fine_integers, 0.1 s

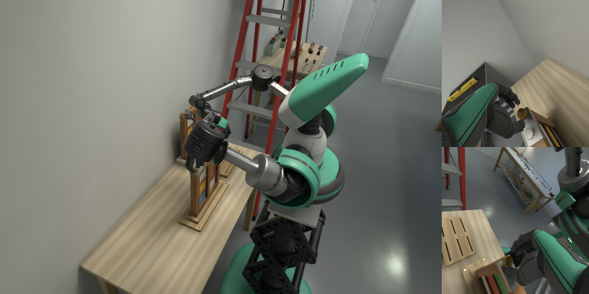R 402 -111 360, 0 1 -100, -84 -54 -1, 32, tips 15 23 124, 23 70 125, 6 70 125, -10 40 66, -21 39 60. L 399 123 358, 1 -1 -100, -4 -100 1, 32, tips 15 -23 125, 23 -70 126, 6 -70 125, -10 -40 66, -21 -39 59. Base. Camera -33 886 1158, 30 -72 -62, -90 -43 5
40200,-11117,35981,-27519,15025,0,3171,1530,2334,12441,2338,7029,12540,647,6981,12508,-984,4007,6603,-2126,3894,5972,39866,12290,35800,31346,-652,132,3235,1478,-2300,12492,2339,-7037,12580,612,-7033,12530,-979,-4039,6582,-2149,-3888,5929,0,0,0

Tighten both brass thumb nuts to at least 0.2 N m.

40239,-11122,35958,-27529,15049,-30,3205,1574,2271,12442,2334,7025,12541,644,7038,12507,-990,4013,6512,-2100,3895,5986,39870,12260,35818,31325,-674,104,3265,1465,-2312,12492,2336,-7032,12581,611,-7038,12527,-981,-4042,6583,-2129,-3886,5938,8,4,1
